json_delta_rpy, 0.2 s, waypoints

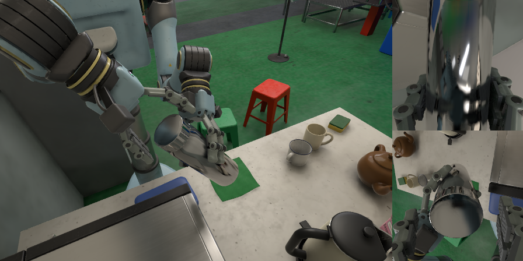R 648 63 506, 5 53 -85, 10 -84 -53, 92. L 664 108 417, 77 -32 -56, 60 66 45, 66. Camera 939 10 768, -70 25 -67, 39 92 -7

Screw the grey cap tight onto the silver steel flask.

{"right": {"position": {"x": -0.1, "y": 8.3, "z": -13.6}, "rotation": {"roll": 0.0, "pitch": 0.4, "yaw": -0.1}, "grip": 0.85}, "left": {"position": {"x": -0.5, "y": -0.3, "z": 0.8}, "grip": 0.55}}
